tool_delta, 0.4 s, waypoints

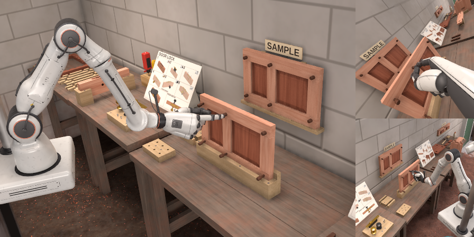R 25 775 1519, 53 29 80, 81 11 -58, 0, tips 46 111 134, 40 159 171, 8 57 91, -14 54 83, -31 53 77. Base. Camera 1044, -5 46 89, 99 10 0

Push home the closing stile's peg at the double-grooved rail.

R504499511502500499500t501500500i501495502m500500500r500500500l501500500 B500500500
